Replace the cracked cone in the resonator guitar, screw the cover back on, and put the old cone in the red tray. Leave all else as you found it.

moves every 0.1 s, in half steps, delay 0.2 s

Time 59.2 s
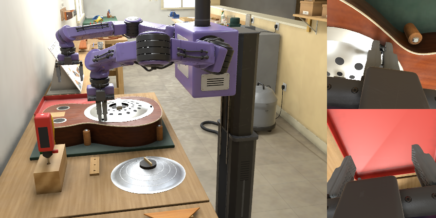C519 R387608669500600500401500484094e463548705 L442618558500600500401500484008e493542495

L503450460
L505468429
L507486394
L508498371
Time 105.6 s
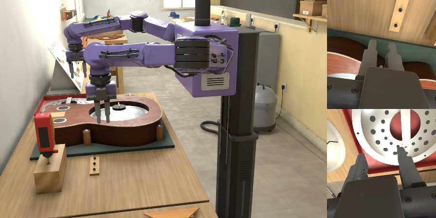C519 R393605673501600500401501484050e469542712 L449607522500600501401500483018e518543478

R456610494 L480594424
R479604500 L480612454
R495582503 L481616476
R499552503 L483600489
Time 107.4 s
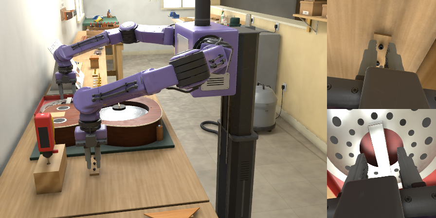C519 R381631670500600500401500484050e458555697 L443637504500600500401500484018e517553477

L500506500
hold
hold
R503500501500500500460 L500500500500500500482
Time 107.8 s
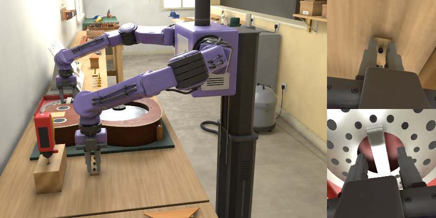C519 R381635670500600499401500484050e457556696 L442640504500600500401500484018e516554477

R503500501500500500460
R500500500500500500461
hold
hold
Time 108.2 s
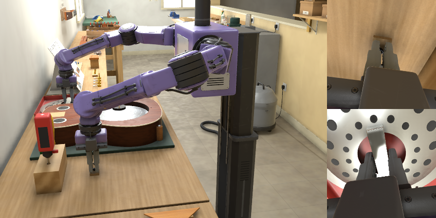C519 R381635670500600499401500484021e458556697 L442640504500600500401500484008e516554477

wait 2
R500488500
R500470500
R500438500e507480512
R502408499
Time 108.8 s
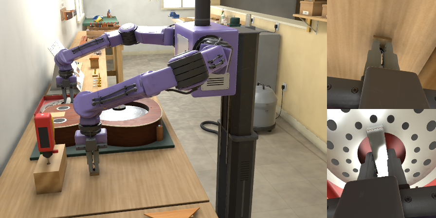C519 R381634670500600499401500484022e458556697 L442640504500600500401500484008e516554477

R502378499
R504362495
R514366484
R532382467
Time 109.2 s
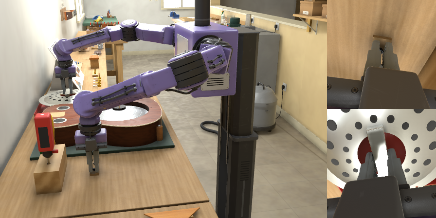C519 R381621670500600499401500484022e459552699 L442640504500600500401500484008e516554477

R555416441e520460521
R577446418
R591474399
R598488391
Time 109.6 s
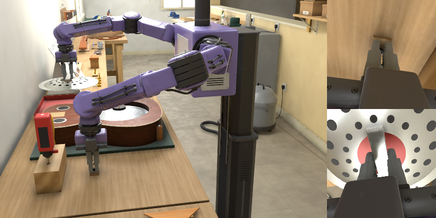C519 R386603665499600500401499484022e462543701 L442640504500600500401500484008e516554477

R601496387
R604498388e503478494
R604498388e499478485
R604498388e494478476
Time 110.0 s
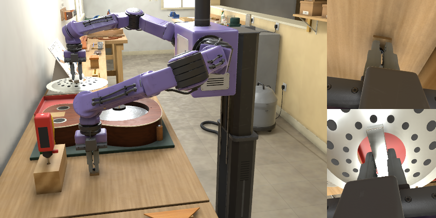C519 R401601648499600500401499484022e464538703 L442640504500600500401500484008e516554477

R603498386e489476467
R603498386
R603498386
R604498388
